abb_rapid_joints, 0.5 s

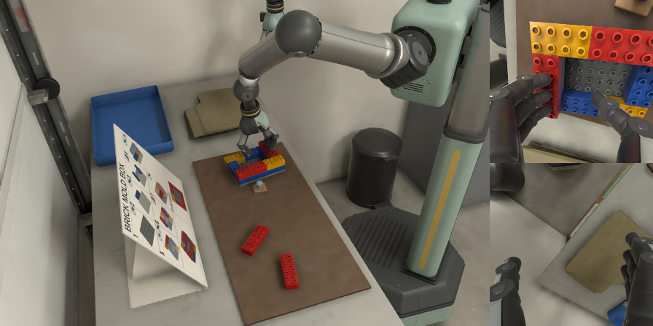R joints 126 -1 -120 77 -69 42 77, 558 21 233, 0 0 -100, 0 100 0, 126, tips 0 -75 145, 23 74 147, 0 74 147, -23 74 147. L joints -40 129 15 115 -46 22 17, 436 362 64, -7 -13 -99, 55 82 -15, 50, tips 0 35 145, 23 -33 145, 0 -33 145, -23 -33 145. Torso joints 672. Base. Camera -160 1326 938, 43 -64 -64, -85 -52 -6
T_ROB_R: MoveAbsJ [126.3,-1.5,-119.8,77.3,-68.6,41.9,77.1], vmax, fine, tool0;
T_ROB_R: g_MoveTo 126.1;
T_ROB_R: Set_thumb [0.0,-75.3,145.1];
T_ROB_R: Set_index [23.0,73.6,146.7];
T_ROB_R: Set_middle [0.0,73.6,146.7];
T_ROB_R: Set_ring [-23.0,73.6,146.7];
T_ROB_L: MoveAbsJ [-40.5,129.2,15.1,115.0,-45.9,21.6,17.0], vmax, fine, tool0;
T_ROB_L: g_MoveTo 50.3;
T_ROB_L: Set_thumb [0.0,34.8,144.8];
T_ROB_L: Set_index [23.0,-33.1,144.7];
T_ROB_L: Set_middle [0.0,-33.1,145.2];
T_ROB_L: Set_ring [-23.0,-33.1,145.4];
Set_torso [671.9];
Set_base [0.0,0.0,0.0];

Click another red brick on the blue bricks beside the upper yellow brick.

T_ROB_R: MoveAbsJ [126.8,-1.3,-119.5,77.7,-68.8,42.0,77.2], vmax, fine, tool0;
T_ROB_L: MoveAbsJ [-35.4,130.1,14.3,119.9,-48.9,17.6,18.7], vmax, fine, tool0;
T_ROB_L: g_MoveTo 51.2;
T_ROB_L: Set_thumb [0.0,35.4,145.0];
T_ROB_L: Set_index [23.0,-33.7,147.3];
T_ROB_L: Set_middle [0.0,-33.5,147.0];
T_ROB_L: Set_ring [-23.0,-32.7,147.0];
Set_torso [670.1];
